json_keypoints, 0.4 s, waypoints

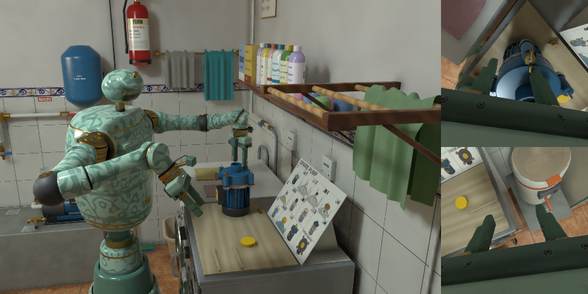R 475 -360 294, 61 11 -79, 18 -98 -1, 64. L 493 276 236, 0 0 -100, 79 -62 0, 52. Base. Camera 767 -1378 797, -21 94 -28, 98 21 0
{"right": {"points": [402.1, -373.4, 388.5, 467.7, -318.3, 294.5, 482.4, -401.2, 293.9]}, "left": {"points": [493.4, 276.0, 355.5, 521.6, 253.3, 235.6, 465.2, 297.9, 235.5]}, "base": [0.0, 0.0, 0.000]}

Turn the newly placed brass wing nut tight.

{"right": {"points": [401.5, -373.0, 389.0, 467.1, -317.9, 295.0, 481.9, -400.8, 294.5]}, "left": {"points": [483.0, 307.4, 355.7, 510.8, 284.3, 235.7, 454.5, 328.8, 235.6]}, "base": [-0.1, -0.1, 0.000]}
